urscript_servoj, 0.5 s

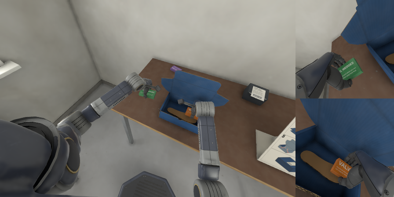R joints -19 20 7 86 -16 -71 22, 554 -126 851, 1 0 -100, 99 -17 1, 45, tips 14 17 124, 21 77 125, 4 77 125, -12 77 122, -28 75 109. L joints 42 46 -72 87 23 -66 34, 589 174 901, 5 0 -100, -100 4 -5, 50, tips 15 -13 124, 21 -78 125, 4 -78 125, -12 -79 122, -27 -75 109. Torso joints 627. Base. Camera 106 23 1481, 59 18 -79, 30 -96 0
servoj([-0.3335, 0.3495, 0.1181, 1.4988, -0.2819, -1.2357, 0.3855]) # right
rq_move(135) # right
set_thumb([0.014, 0.017, 0.124]) # right
set_index([0.021, 0.077, 0.125]) # right
set_middle([0.004, 0.077, 0.125]) # right
set_ring([-0.012, 0.077, 0.122]) # right
set_little([-0.028, 0.075, 0.109]) # right
servoj([0.7305, 0.8064, -1.2598, 1.5153, 0.4007, -1.1558, 0.5897]) # left
rq_move(122) # left
set_thumb([0.015, -0.013, 0.124]) # left
set_index([0.021, -0.078, 0.125]) # left
set_middle([0.004, -0.078, 0.125]) # left
set_ring([-0.012, -0.079, 0.122]) # left
set_little([-0.027, -0.075, 0.109]) # left
set_torso([0.627])
set_base([0.000, 0.000, 0.0000])

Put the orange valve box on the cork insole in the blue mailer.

servoj([-0.3292, 0.3176, 0.1186, 1.3979, -0.2837, -1.1143, 0.4202]) # right
rq_move(174) # right
set_thumb([0.014, 0.028, 0.123]) # right
set_index([0.021, 0.072, 0.125]) # right
set_middle([0.004, 0.074, 0.124]) # right
set_ring([-0.012, 0.074, 0.121]) # right
rq_move(161) # left
set_thumb([0.015, -0.025, 0.123]) # left
set_index([0.021, -0.072, 0.125]) # left
set_middle([0.004, -0.074, 0.124]) # left
set_ring([-0.012, -0.077, 0.122]) # left
set_little([-0.027, -0.074, 0.109]) # left
set_base([0.000, 0.000, 0.0001])
